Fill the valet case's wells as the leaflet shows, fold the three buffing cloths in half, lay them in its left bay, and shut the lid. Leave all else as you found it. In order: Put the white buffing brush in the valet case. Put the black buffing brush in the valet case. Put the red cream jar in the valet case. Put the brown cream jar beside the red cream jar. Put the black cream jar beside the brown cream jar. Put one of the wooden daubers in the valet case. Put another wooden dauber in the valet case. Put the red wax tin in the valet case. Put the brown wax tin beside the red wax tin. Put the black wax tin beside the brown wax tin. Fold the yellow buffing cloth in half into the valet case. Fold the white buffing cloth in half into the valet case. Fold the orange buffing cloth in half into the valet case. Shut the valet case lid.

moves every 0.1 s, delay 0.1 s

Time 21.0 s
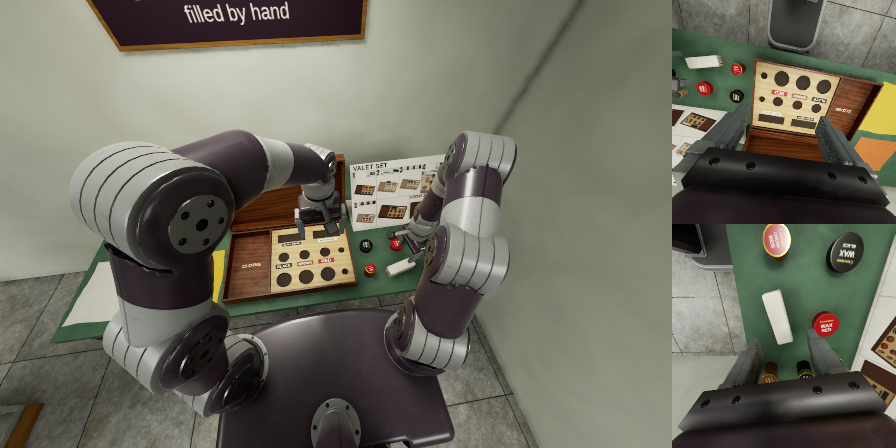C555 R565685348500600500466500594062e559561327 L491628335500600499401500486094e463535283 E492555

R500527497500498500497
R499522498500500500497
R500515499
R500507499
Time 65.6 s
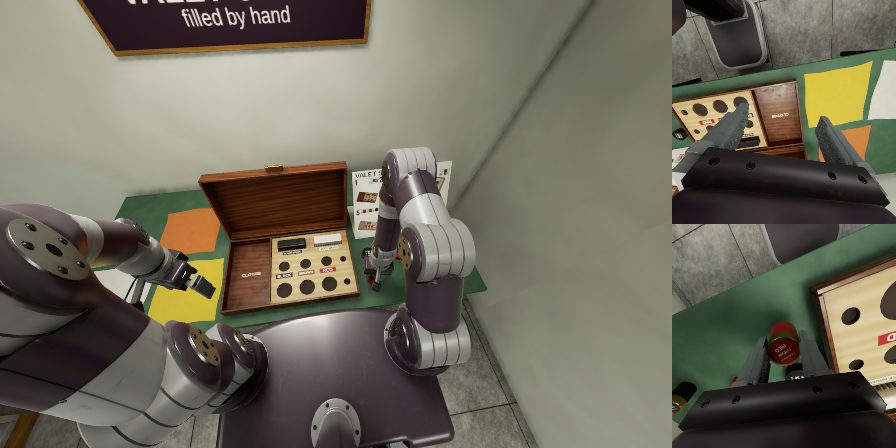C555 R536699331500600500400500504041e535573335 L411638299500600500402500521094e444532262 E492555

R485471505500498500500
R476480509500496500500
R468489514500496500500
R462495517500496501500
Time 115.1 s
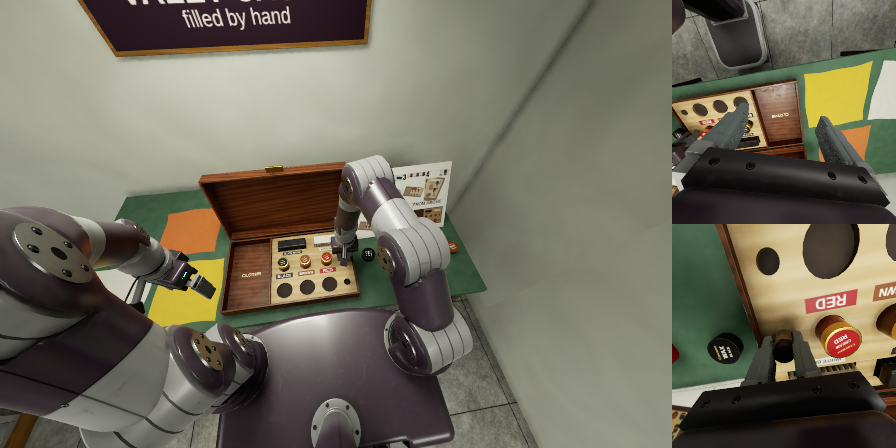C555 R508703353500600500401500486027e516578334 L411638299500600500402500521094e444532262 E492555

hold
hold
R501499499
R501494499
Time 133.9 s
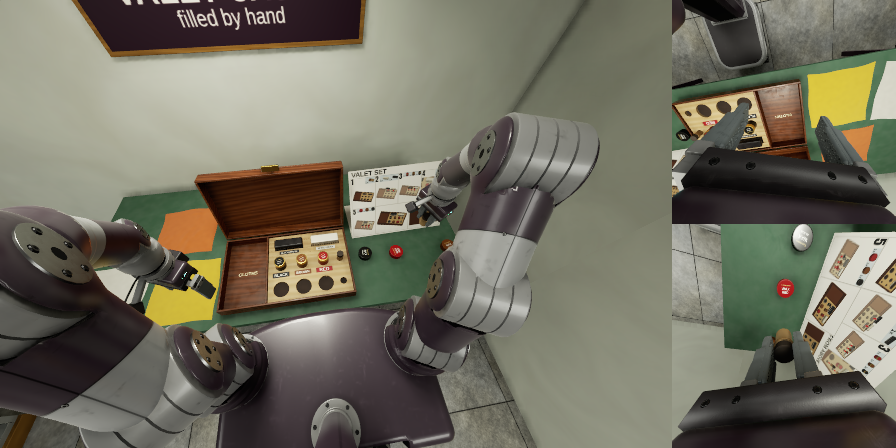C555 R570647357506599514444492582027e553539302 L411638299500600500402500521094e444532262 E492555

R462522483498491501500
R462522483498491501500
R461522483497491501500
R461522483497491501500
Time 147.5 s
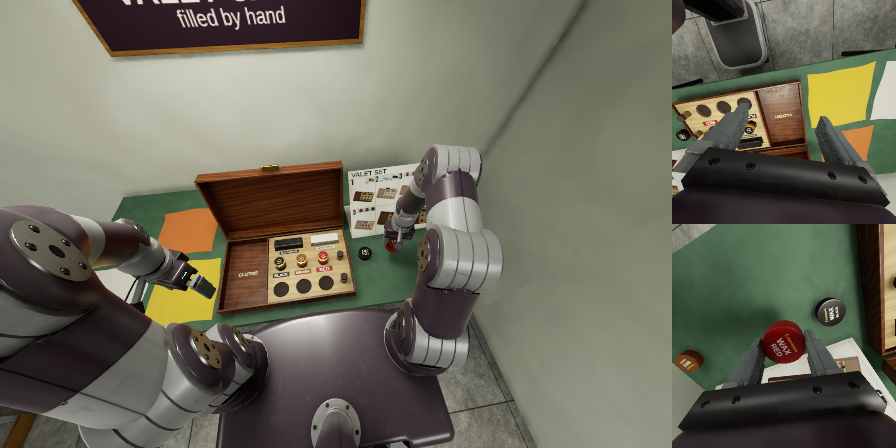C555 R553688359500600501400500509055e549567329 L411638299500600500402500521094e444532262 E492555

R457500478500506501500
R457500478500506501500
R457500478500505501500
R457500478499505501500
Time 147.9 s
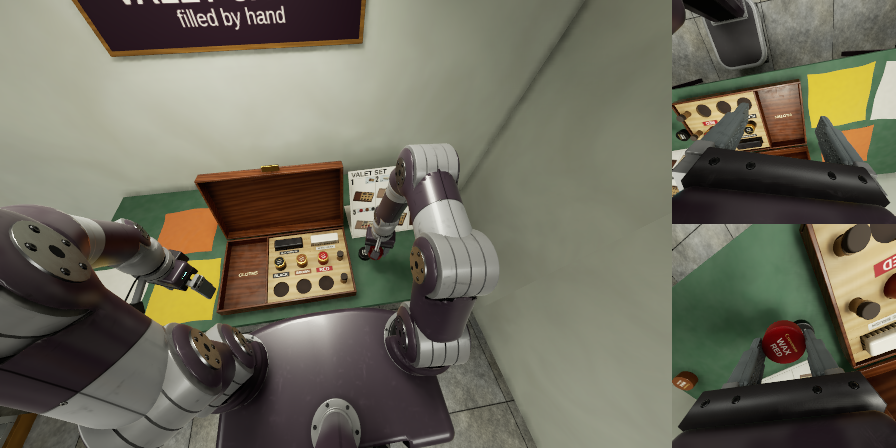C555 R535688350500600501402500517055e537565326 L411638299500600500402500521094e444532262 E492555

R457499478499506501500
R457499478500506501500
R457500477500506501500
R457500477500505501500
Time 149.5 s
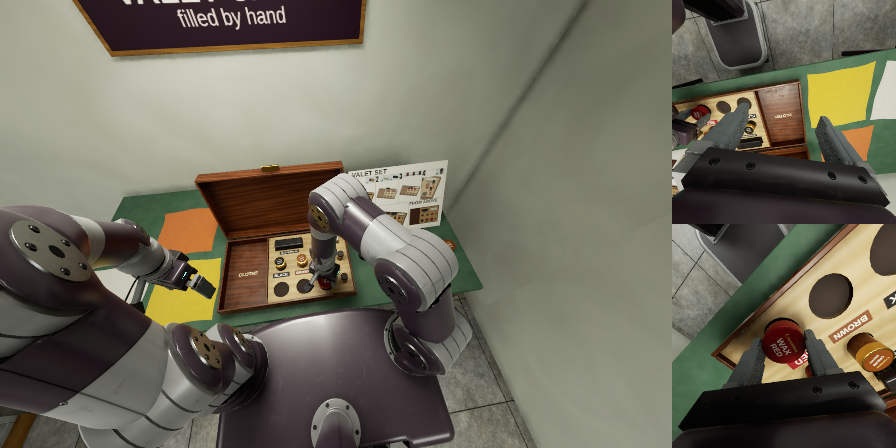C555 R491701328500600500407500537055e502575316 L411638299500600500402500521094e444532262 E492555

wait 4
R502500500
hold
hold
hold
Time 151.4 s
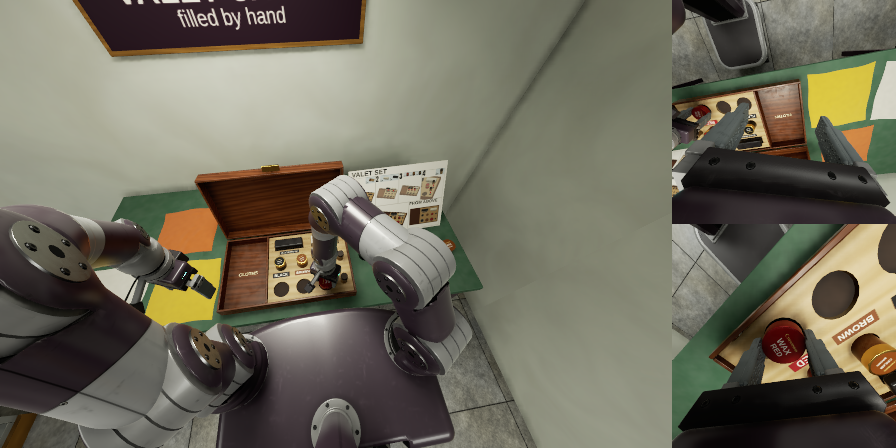C555 R492703328500600500407500537055e502577317 L411638299500600500402500521094e444532262 E492555

R501503499
R501504500
R501504500
R500503500
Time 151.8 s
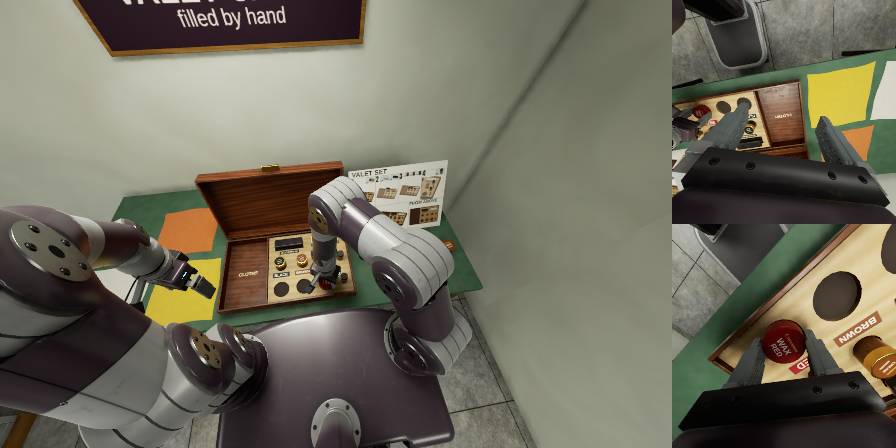C555 R492704328500600500407500537055e501578317 L411638299500600500402500521094e444532262 E492555

R501504499
R501504499
R501504499
R501499499
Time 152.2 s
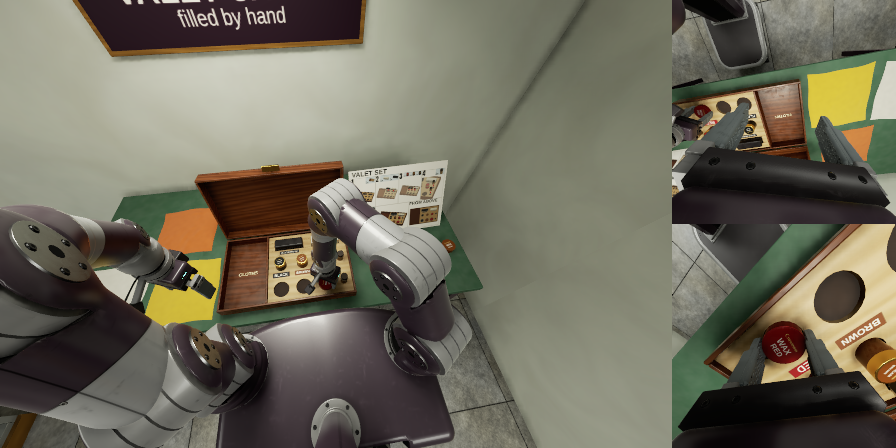C555 R492706328500600500407500537056e501580318 L411638299500600500402500521094e444532262 E492555

hold
hold
hold
hold
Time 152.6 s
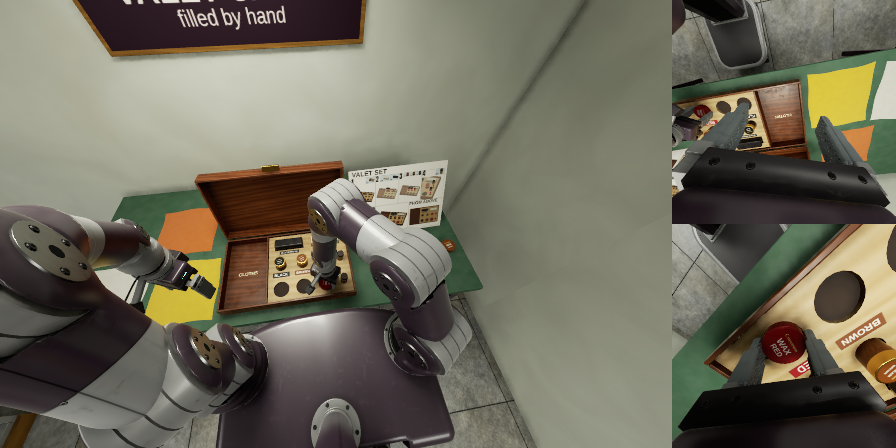C555 R492706328500600500407500537055e501579318 L411638299500600500402500521094e444532262 E492555

hold
R500499500500500500511
hold
hold
hold
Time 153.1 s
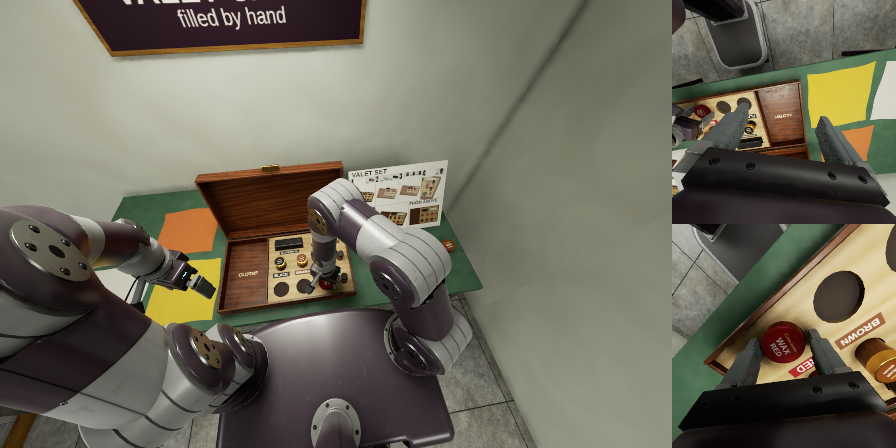C555 R492706328500600500407500537066e501579318 L411638299500600500402500521094e444532262 E492555

R501498499
R501492499
R501484499
R501476499
R503471500
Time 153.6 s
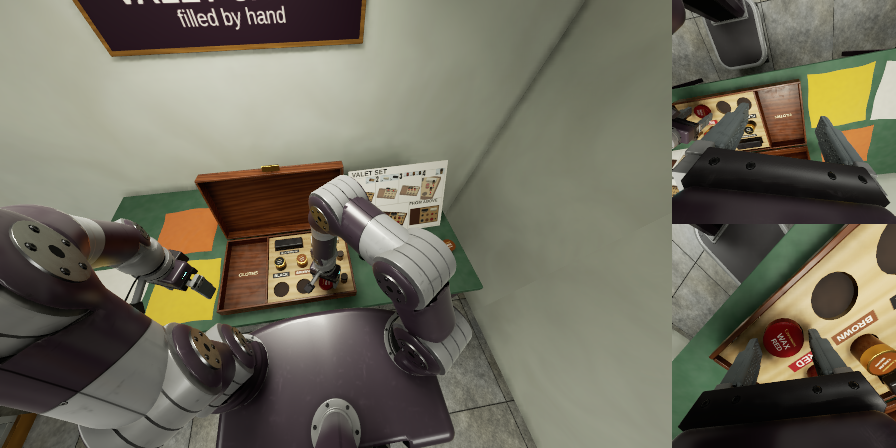C555 R492701328500600500407500537066e502576317 L411638299500600500402500521094e444532262 E492555

R509470502
R517473505
R528482509
R538491513
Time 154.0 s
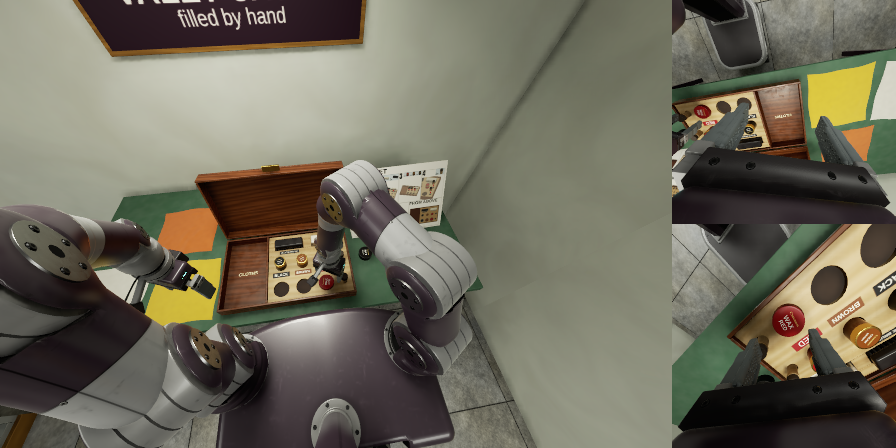C555 R496689330499600501407499537066e508566314 L411638299500600500402500521094e444532263 E492555

R544497514
R546499515
R546500515500500499500
R546501515500500499503
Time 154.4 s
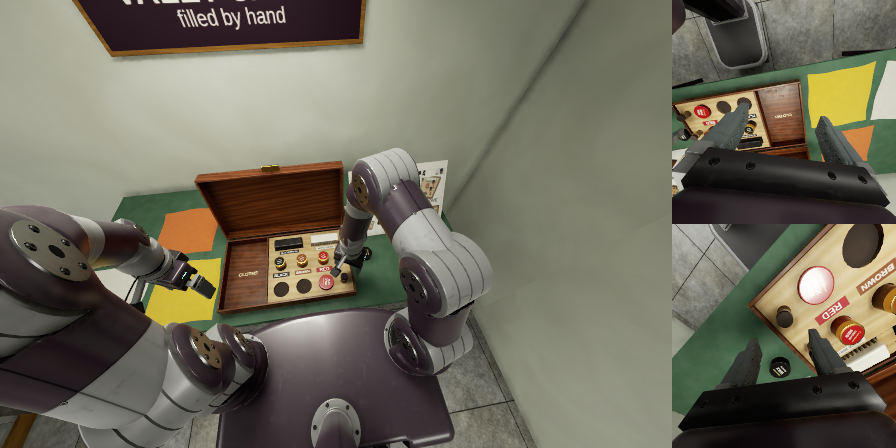C555 R514688336499600500407499537066e520563318 L411638299500600500402500521094e444532262 E492555

R546501514
R547500514
R547500515
R547500515
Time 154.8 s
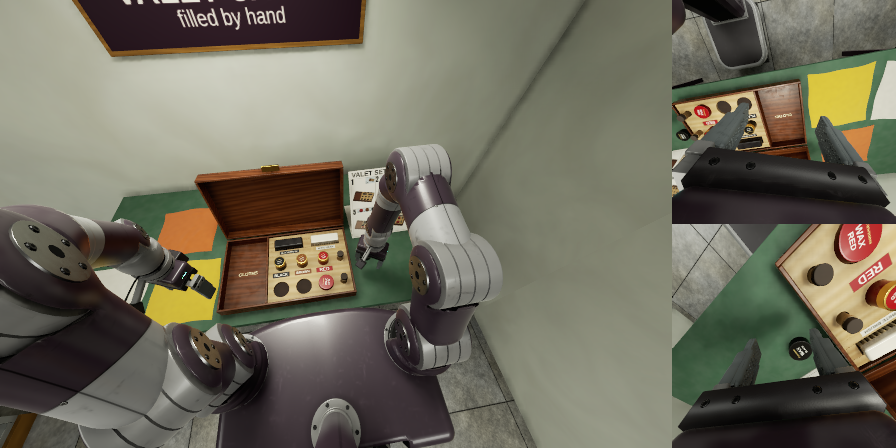C555 R532688342499600500407499537069e534563323 L411638299500600500402500521094e444532262 E492555

R547500514
R546500515501500498500
R546500515
R546500515500500499503
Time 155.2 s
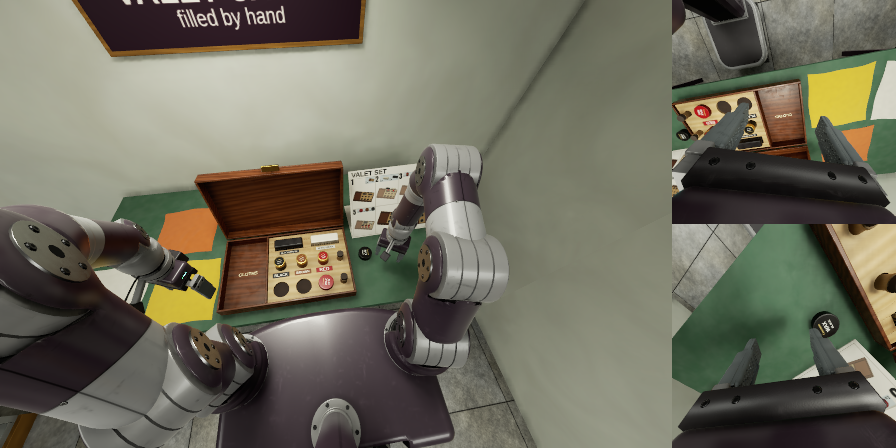C555 R551688348499600500407499537069e547564325 L411638299500600500402500521094e444532262 E492555

R546500514
R546500514
R546500515
R546499515
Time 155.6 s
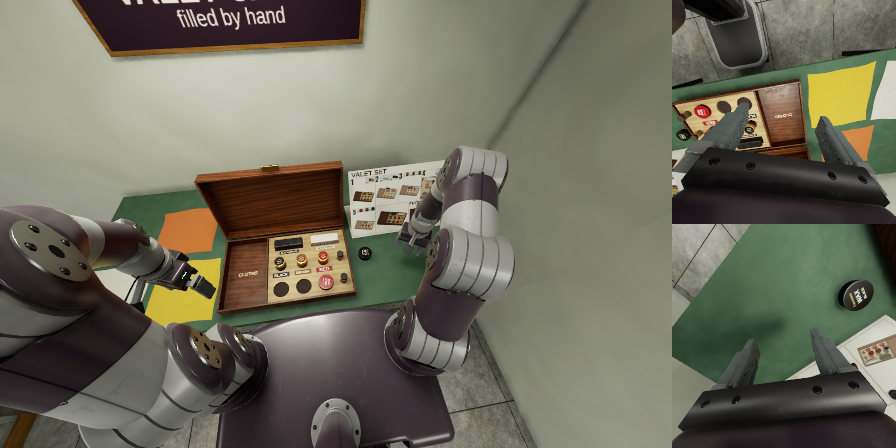C555 R570688354499600500407499537072e560567326 L411638299500600500402500521094e444532262 E492555

R546499515
R545500514
R545500514500500498500
R545500514500500498503
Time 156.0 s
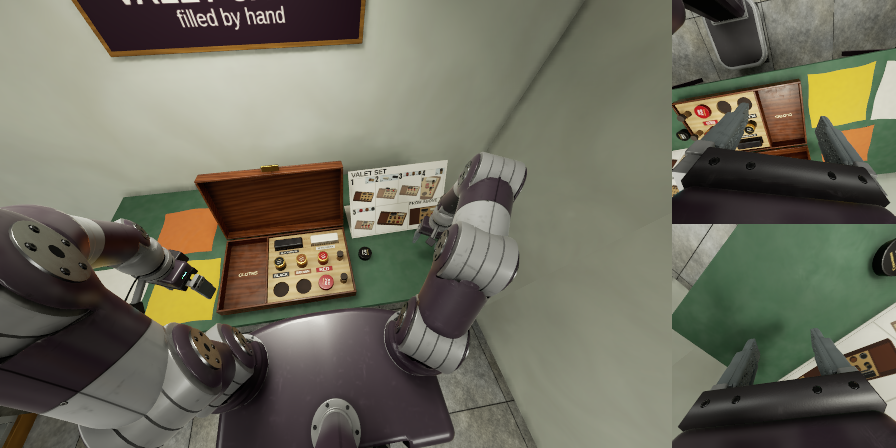C555 R588688361499600500407499537072e571571327 L411638299500600500402500521094e444532262 E492555

R546499515
R546499515
R545500514
R543502513
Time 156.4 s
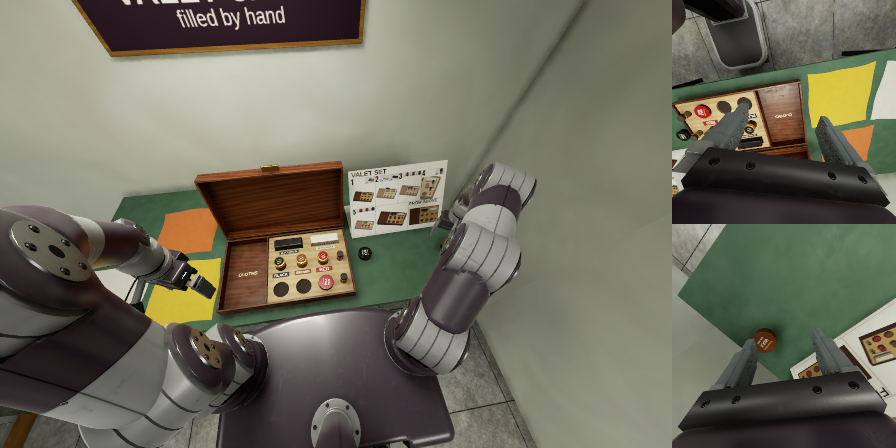C555 R607688367499600499407500537075e580578328 L411638299500600500402500521094e444532262 E492555

R536509511
R526517509
R514525504
R505527501
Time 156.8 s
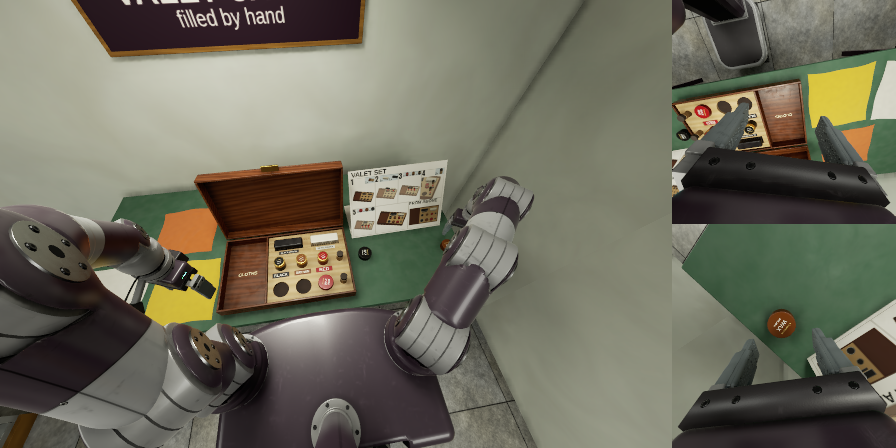C555 R621693372499600499407500537075e588590329 L410638299500600500402500521094e444532262 E492555

R500522500
R499515500
R499507499
hold
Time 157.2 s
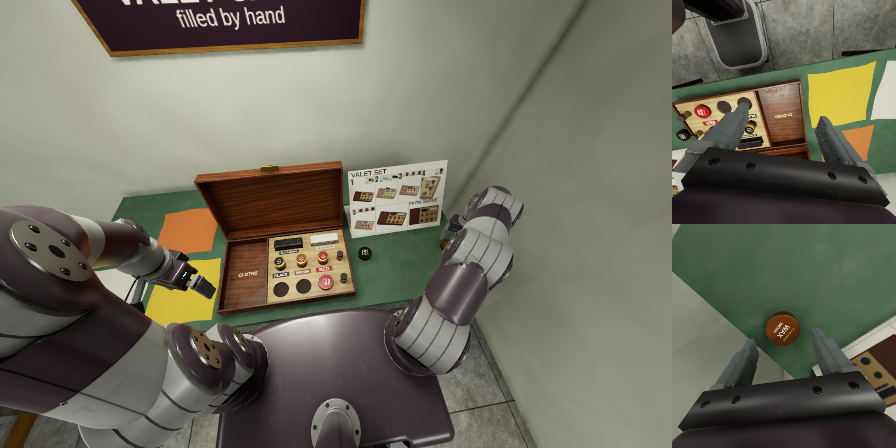C555 R621702372500600499407500537075e589598330 L411638299500600500402500521094e444532262 E492555

hold
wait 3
R498498499
hold
hold
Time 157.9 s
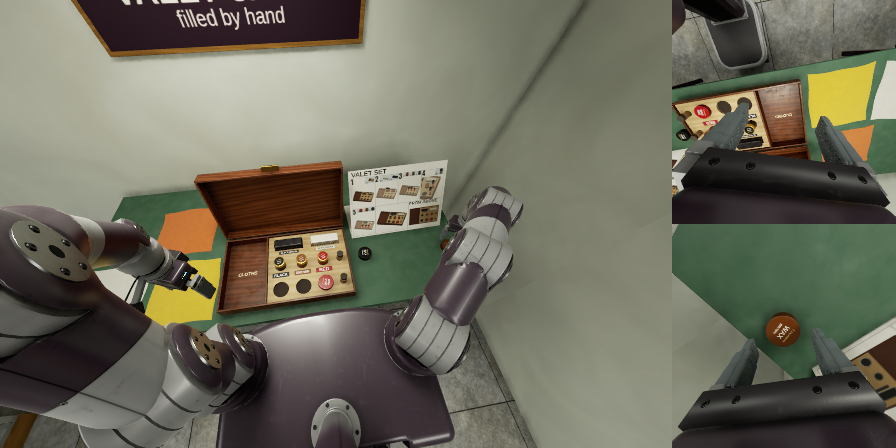C555 R621702372500600500407500537075e589598330 L411638299500600500402500521094e444532262 E492555

hold
R500502499
R500507499
R500512499
R499515499
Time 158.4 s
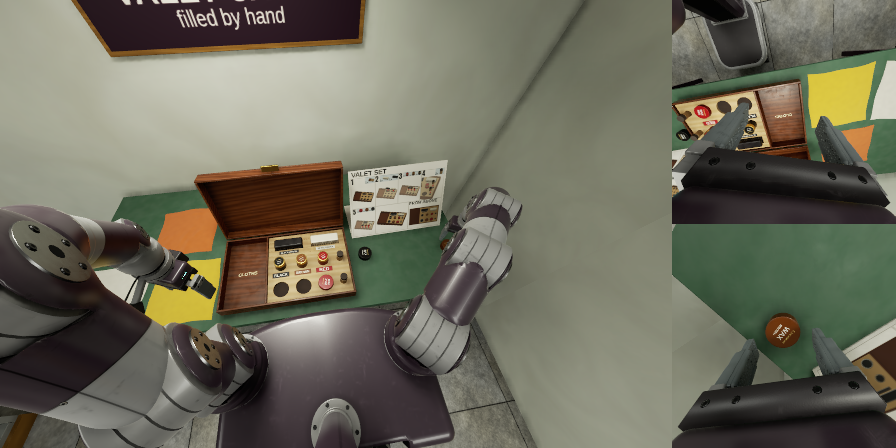C555 R621704372500600500407500537075e589600331 L411638299500600500402500521094e444532262 E492555

R500516500
R500516499501500500500
R500513499
R499509499
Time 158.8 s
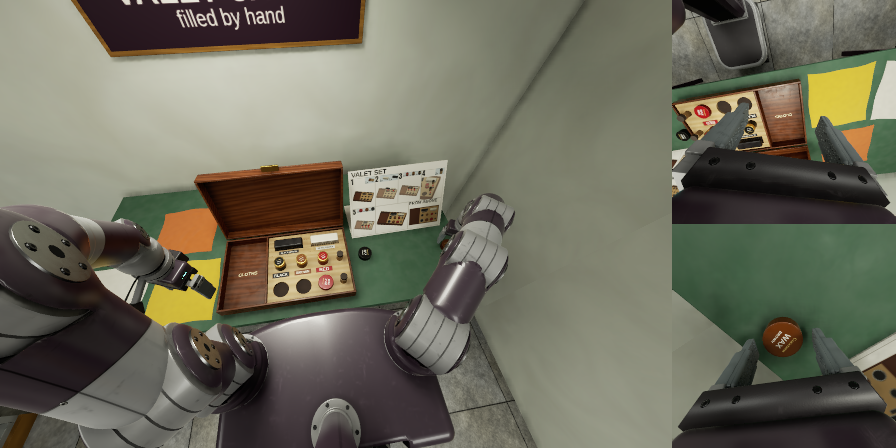C555 R621711372500600500407500537075e590606331 L411638299500600500402500521094e444532262 E492555

hold
R499500499500500500500
hold
R500499499500500500495
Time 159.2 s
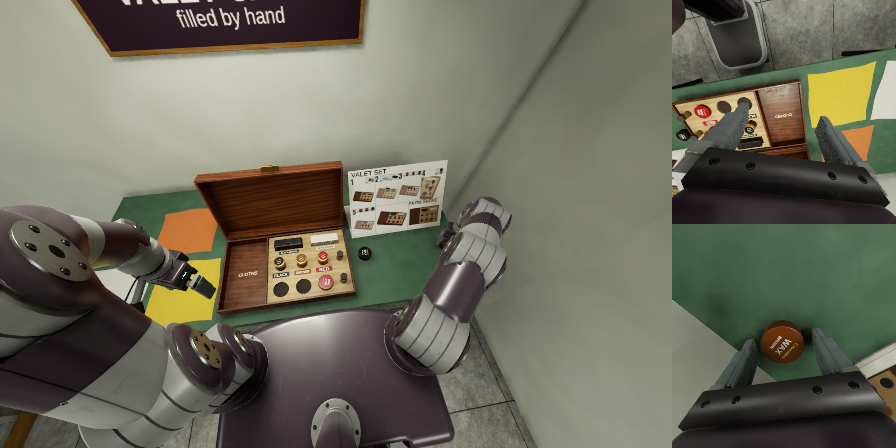C555 R621713372500600500407500537075e590609331 L411638299500600500402500521094e444532262 E492555

hold
R500498499500500500495
R499498499
R499498499500500500495
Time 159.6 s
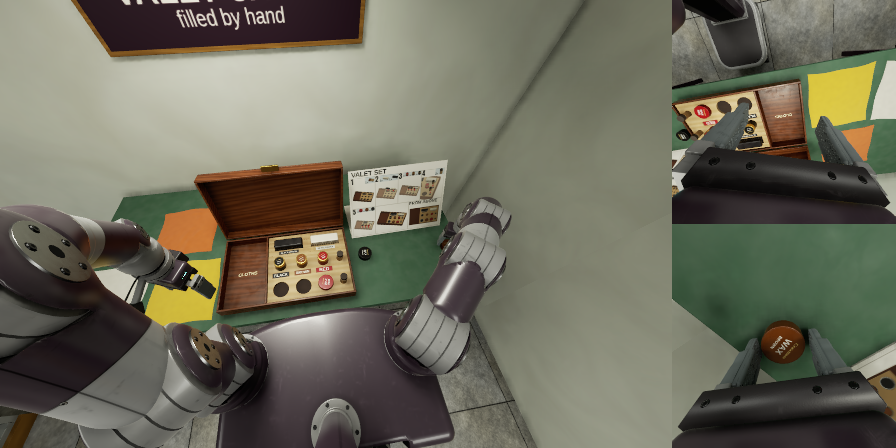C555 R621714372500600500407500537067e590609331 L411638299500600500402500521094e444532262 E492555

R499499499
R499499499500500500495
hold
R499499499501500500495
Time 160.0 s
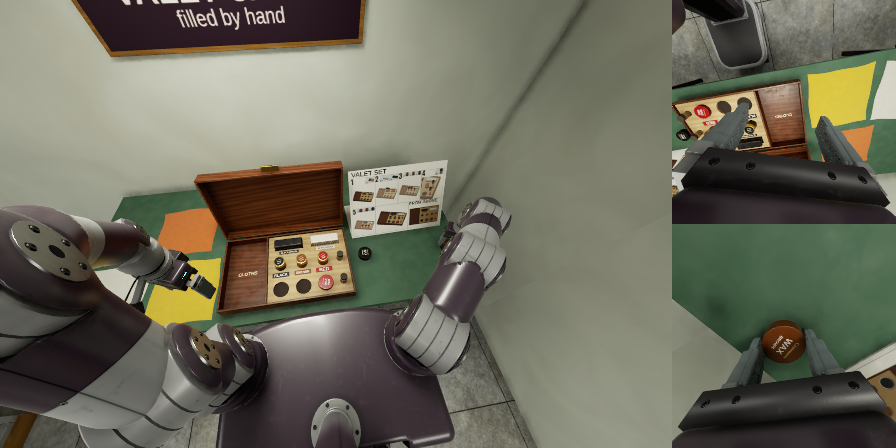C555 R621713372500600500407500537057e590609331 L411638299500600500402500521094e444532262 E492555

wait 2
R500499499
R500499499500500500495
hold
R500499499500500500504
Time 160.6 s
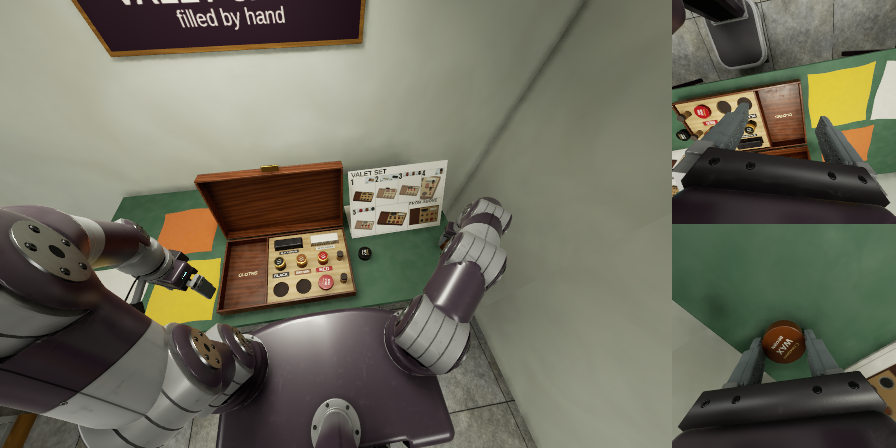C555 R621713372499600500407499537055e590609331 L411638299500600500402500521094e444532262 E492555

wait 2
R499492499
R499485499
R499476499
R499469498
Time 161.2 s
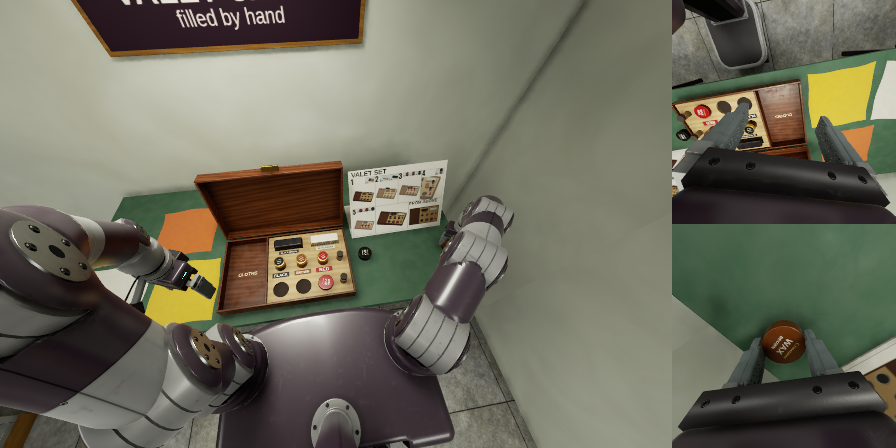C555 R621711372500600501407499537055e590606331 L410638299500600500402500521094e444532262 E492555

R498461499
R497457498
R490461496
R482469493
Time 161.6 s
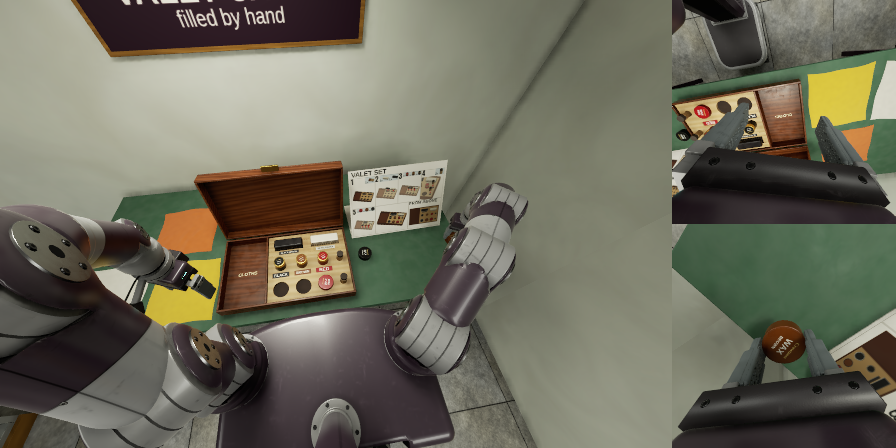C555 R621696372500600501407499537055e589593329 L411638299500600500402500521094e444532262 E492555

R471480490
R463489488
R457496487
R454498486
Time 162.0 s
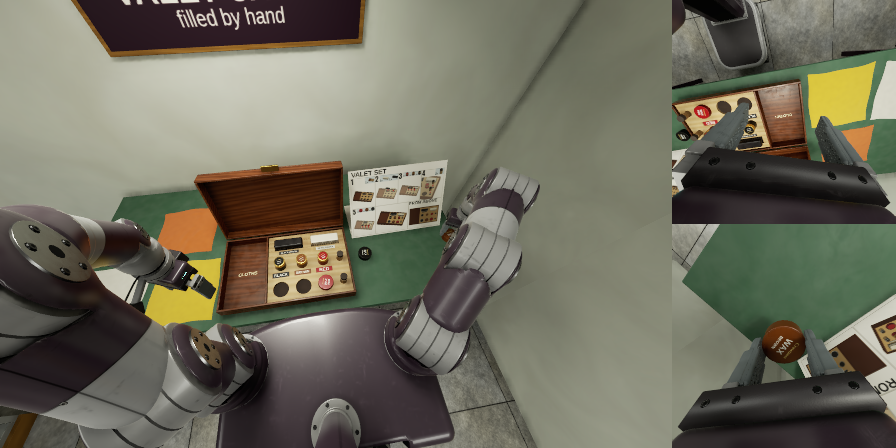C555 R612688369500600501407500537055e582580328 L411638299500600500402500521094e444532262 E492555

R453499485
R454499485
R454500485
R454500485
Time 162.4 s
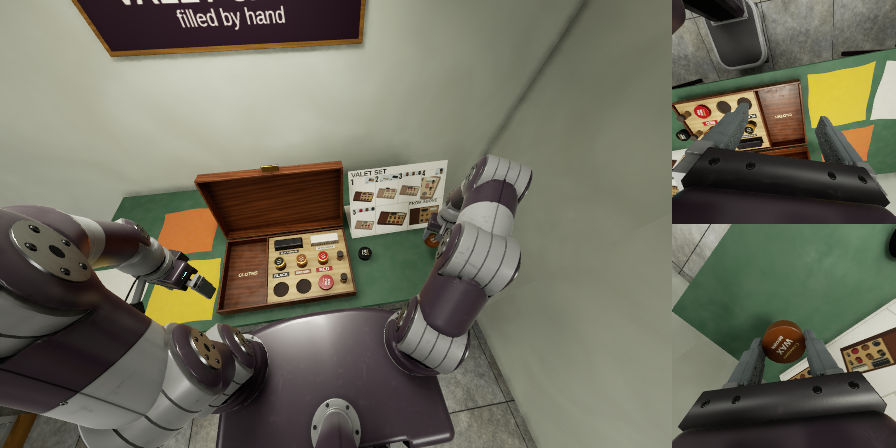C555 R591687363500600501407500537055e573572327 L411638299500600500402500521094e444532262 E492555

R453500485
R453500485
R454500485
R454499485
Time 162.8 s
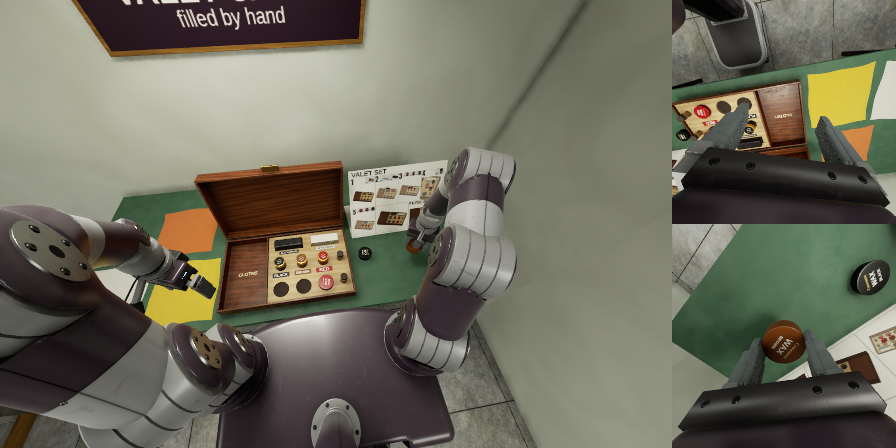C555 R572687357500600501407500537055e562567326 L411638299500600500402500521094e444532262 E492555

R454499485
R454500486
R454500486
R453500485
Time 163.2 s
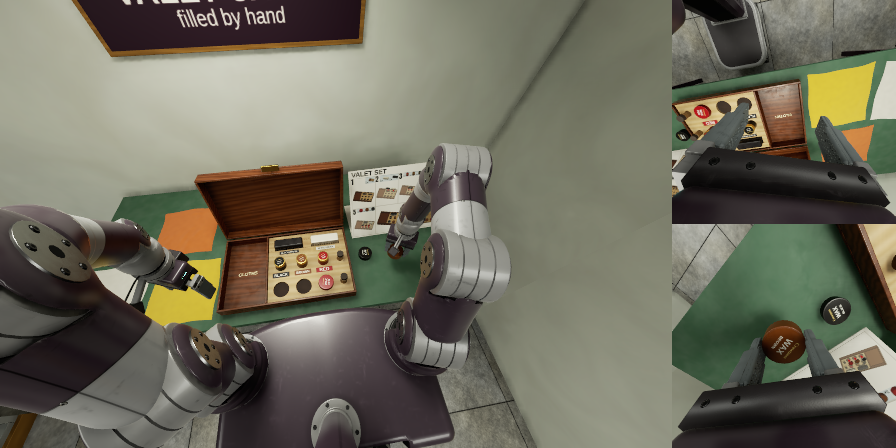C555 R556687351501600500407500537055e550564325 L411638299500600500402500521094e444532262 E492555

R453500485
R454500485
R454499485
R454500485
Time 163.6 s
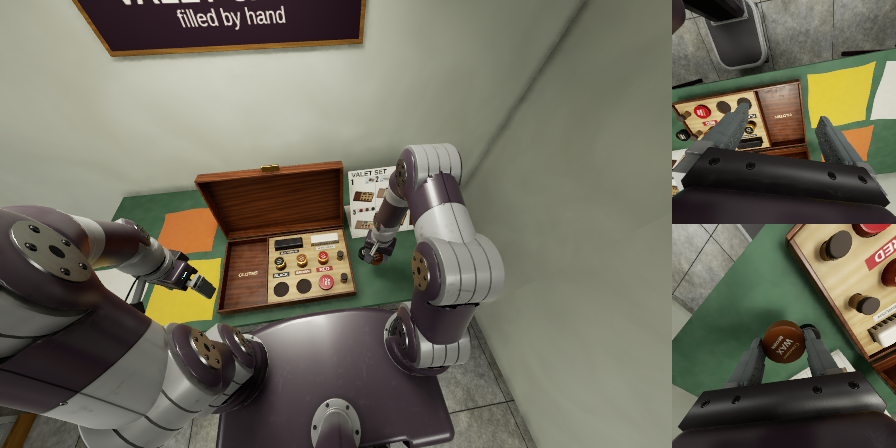C555 R535687345501600500407501537055e537563323 L411638299500600500402500521094e444532262 E492555

R453500485
R453500485
R454500485
R454500485
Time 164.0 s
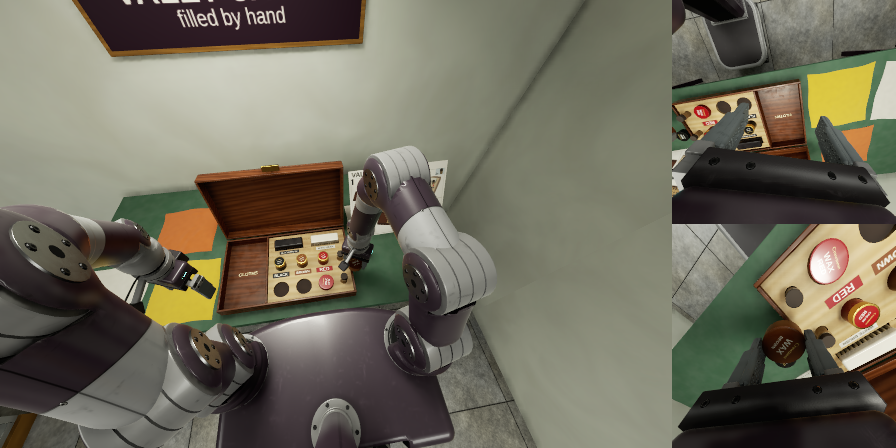C555 R516687339501600501407501537055e523563320 L411638299500600500402500521094e444532262 E492555

R454500485
R454500485
R453499485
R453499485499500501500
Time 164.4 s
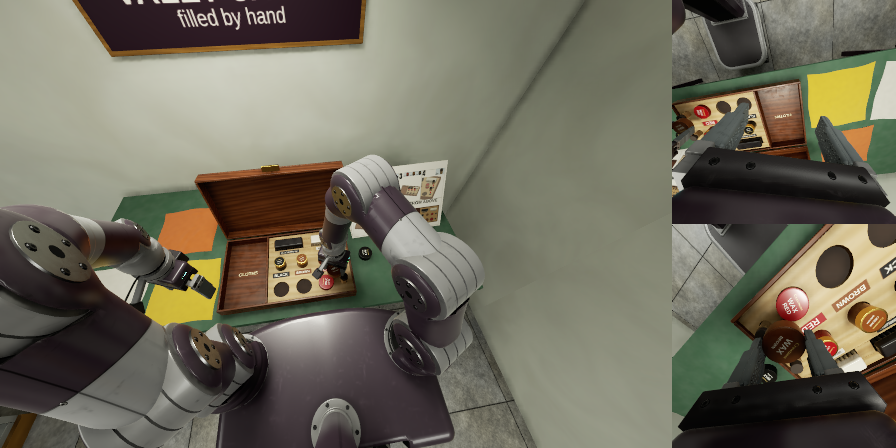C555 R499688334501600501407501537055e510564314 L411638299500600500402500521094e444532262 E492555

R454500485
R456502486
R464510488
R473518491
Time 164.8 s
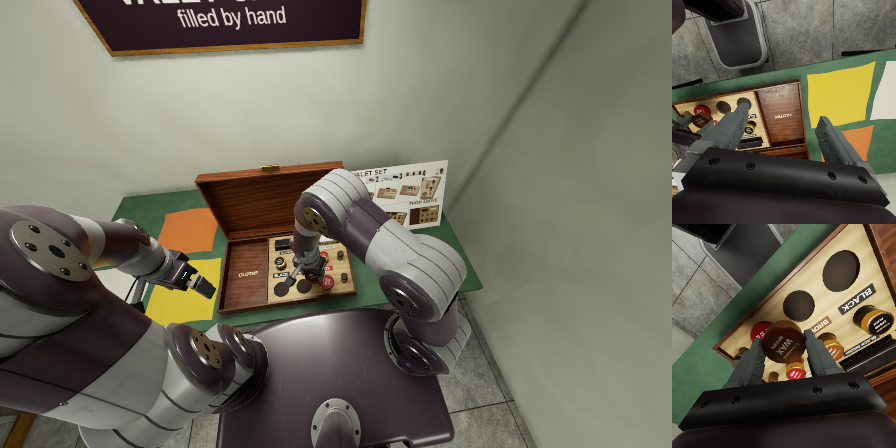C555 R478688327502600500407501537055e499567308 L411638299500600500402500521094e445532262 E492555

R485525495
R494528498
R499524499
R500517500
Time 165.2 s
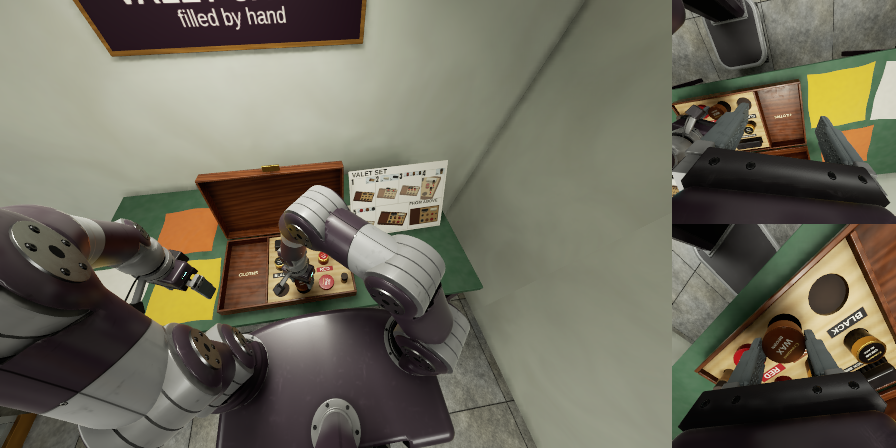C555 R471698325501600500407501537055e492576309 L411638299500600500402500521094e445532262 E492555

R501509500
hold
hold
R501499499
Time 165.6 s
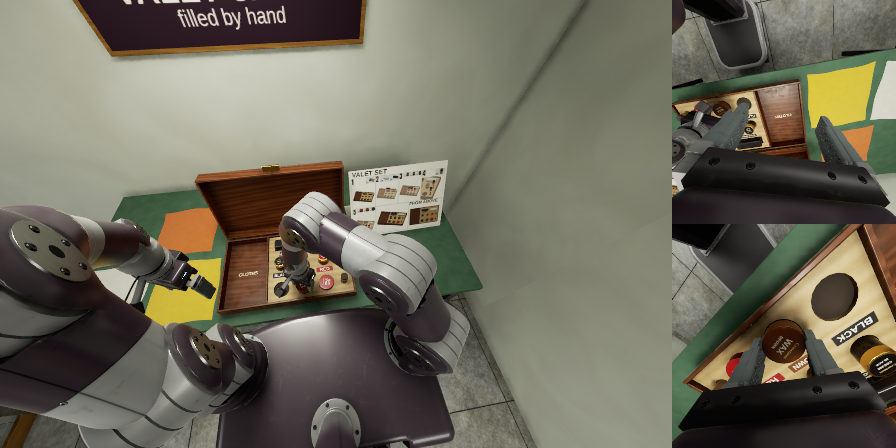C555 R471702325501600500407501537055e491580310 L411638299500600500402500521094e445532262 E492555

hold
hold
R502500500
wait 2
R502499499
hold
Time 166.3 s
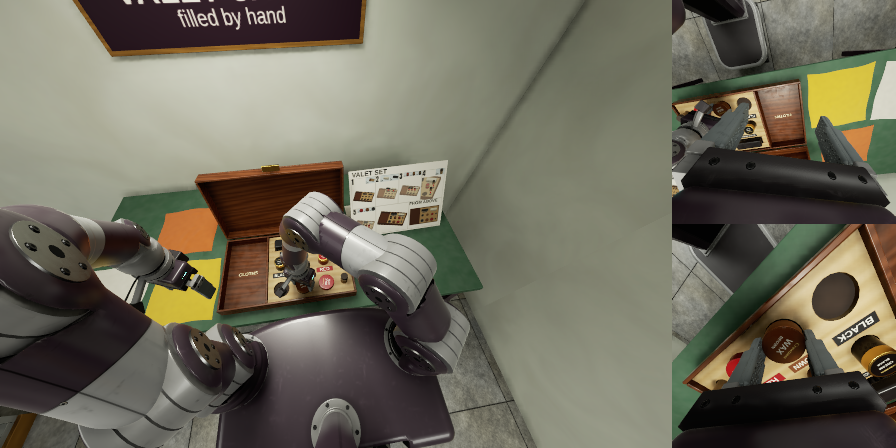C555 R471703325501600500407501537055e491580310 L411638299500600500402500521094e444532262 E492555

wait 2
R501500500
R501501501
R501503501
R501503500
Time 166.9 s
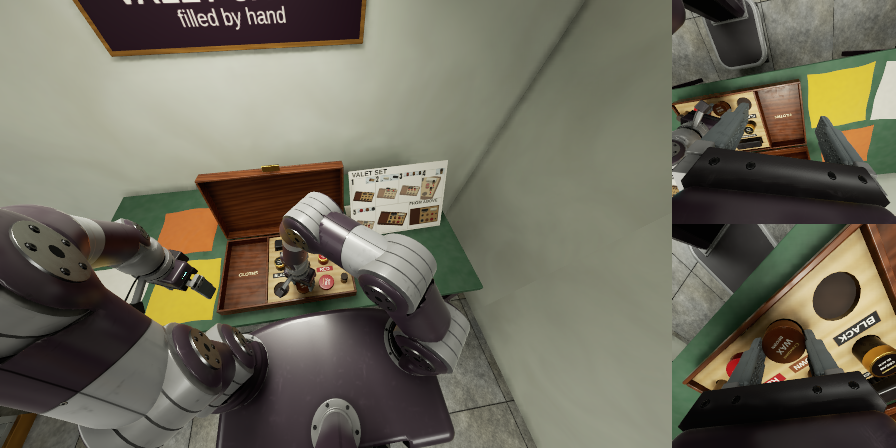C555 R471703325501600500407501537055e491580310 L411638299500600500402500521094e445532262 E492555

R501504499
R501504499
R501504500
R501504500
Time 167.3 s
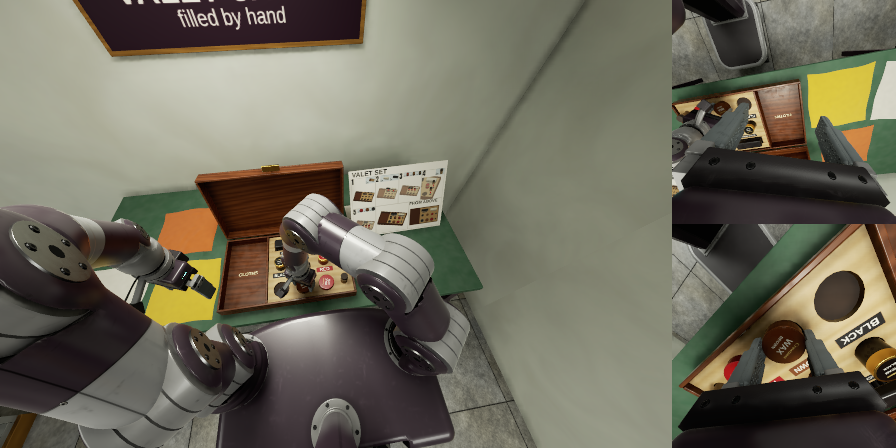C555 R471705325501600500407501537055e490582310 L411638299500600500402500521094e445532262 E492555

R501504500
R501499499
hold
hold
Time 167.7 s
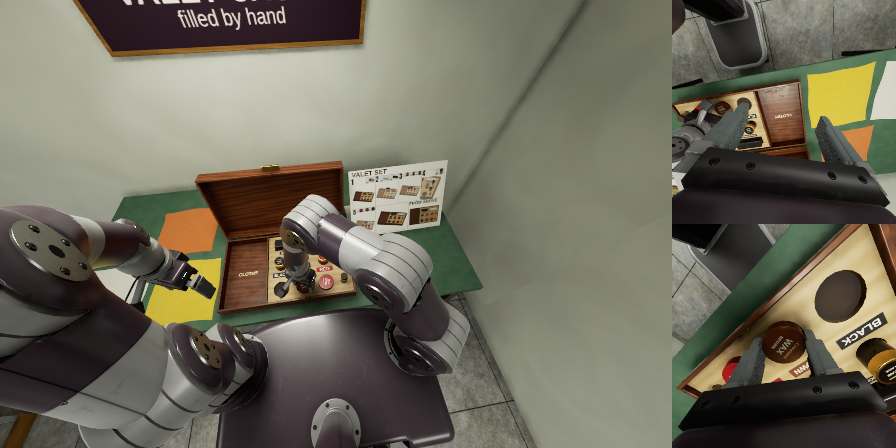C555 R471706325501600500407501537055e490583311 L411638299500600500402500521094e444532263 E492555

hold
hold
hold
R501499500500500500511
hold
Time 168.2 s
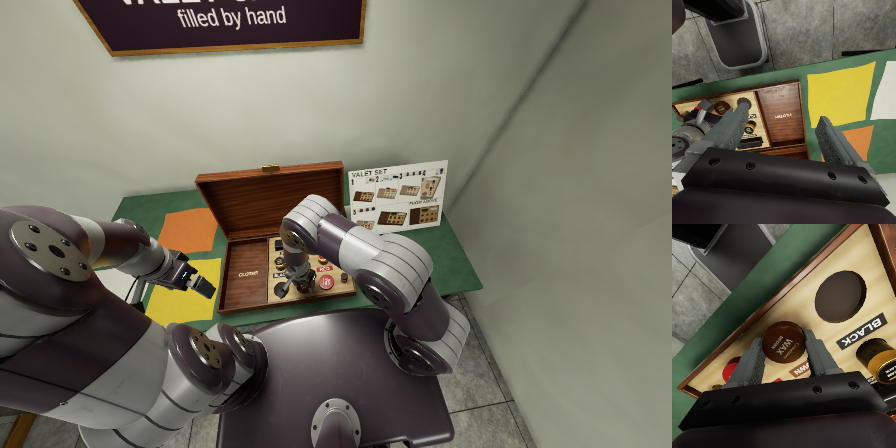C555 R471706325501600500407501537058e490583310 L411638299500600500402500521094e445532262 E492555

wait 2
R501498499
R501493499
R501486499
R501478499
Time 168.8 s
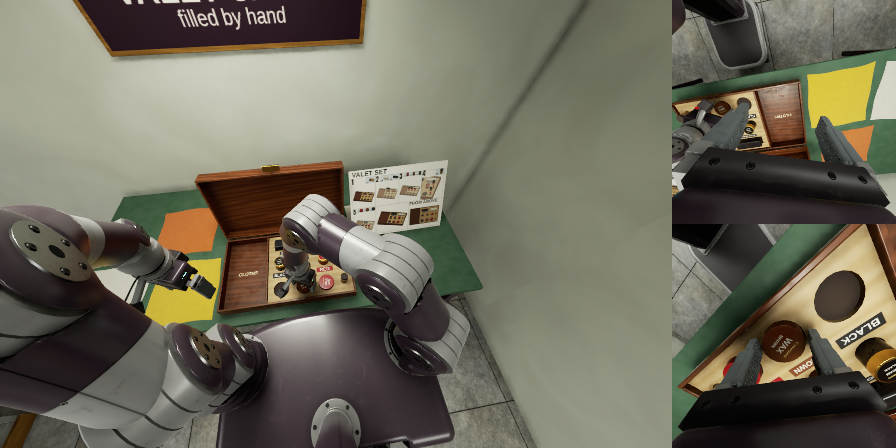C555 R471705325501600500407501537066e490582310 L411638299500600500402500521094e445532262 E492555

R502472500
R506468502
R512469506
R521477512
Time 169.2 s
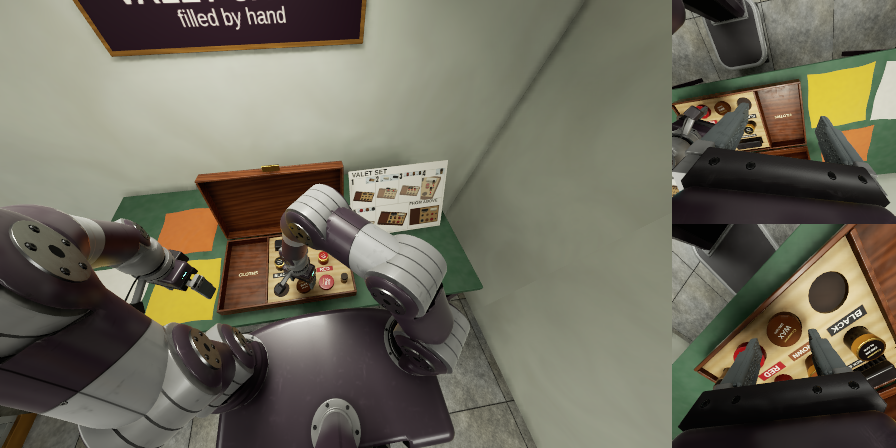C555 R472694326501600500407500537066e494572308 L411638299500600500402500521094e445532262 E492555

R529487517500500500503
R535494520
R538498523500500500503
R540500524
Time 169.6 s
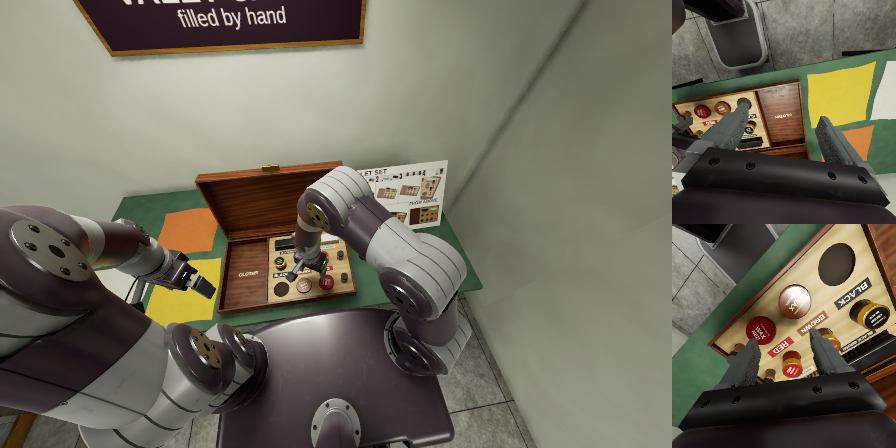C555 R482687332500600500407500537069e503566311 L411638299500600500402500521094e444532262 E492555

R541501524
R540500523
R540500524
R540500524
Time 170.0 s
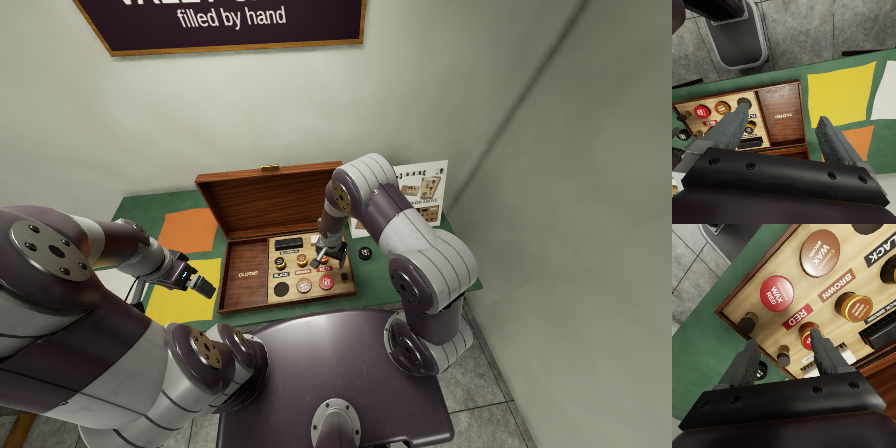C555 R498687342499600500407499537070e513565319 L411638299500600500402500521094e444532262 E492555

R540500524501501499504
R540500524
R540500524
R540501523
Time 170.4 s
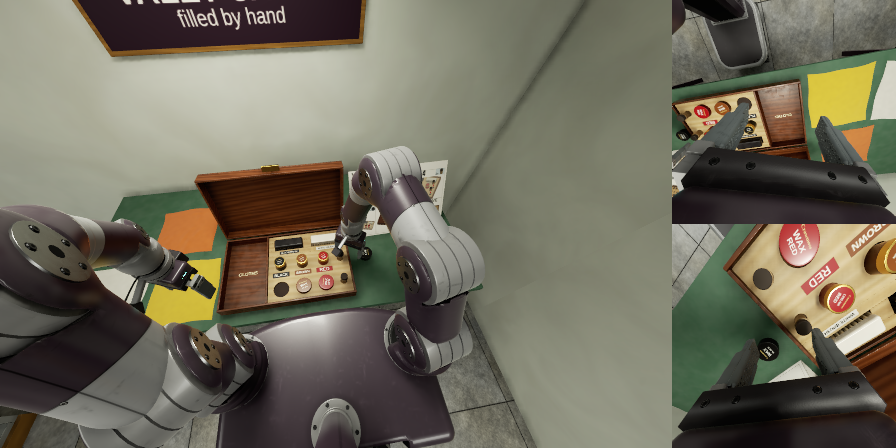C555 R514687352499600500407499537074e524566325 L411638299500600500402500521094e444532262 E492555

R537503521
R529512517
R521521513
R511527507
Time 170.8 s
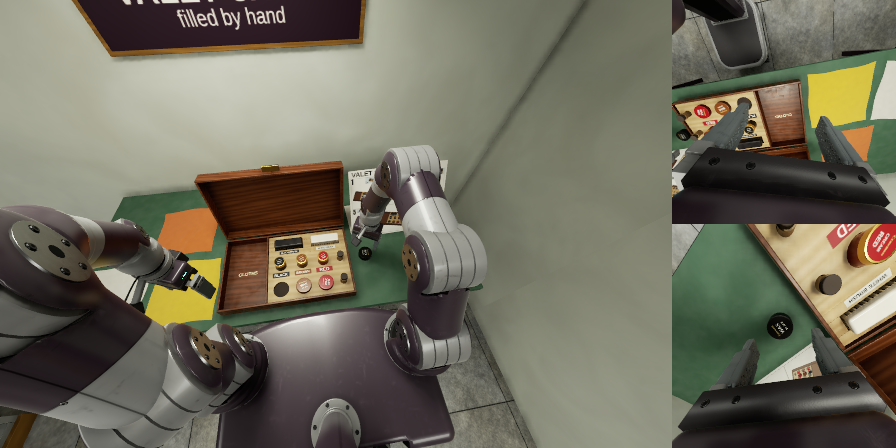C555 R529689361499600500407499537074e534569330 L411638299500600500402500521094e444532262 E492555

R504527502
R501522500
R500516499
R500508499
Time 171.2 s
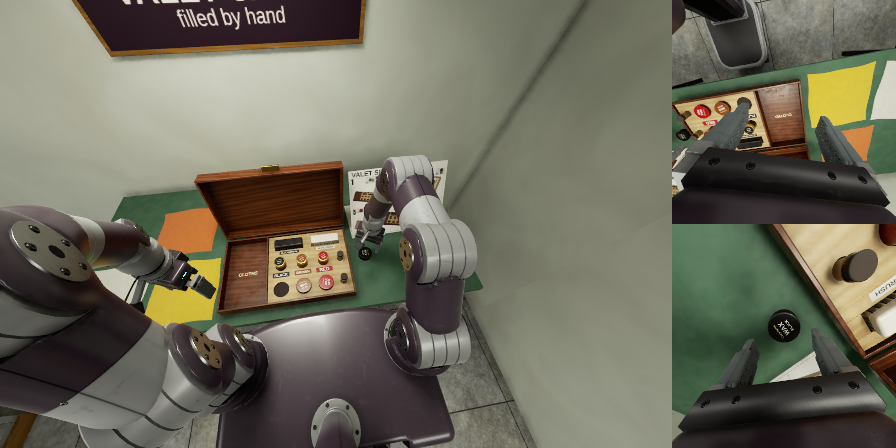C555 R532700363500600500407500537074e535578335 L411638299500600500402500521094e444532262 E492555

hold
hold
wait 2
R500503499
R500507499
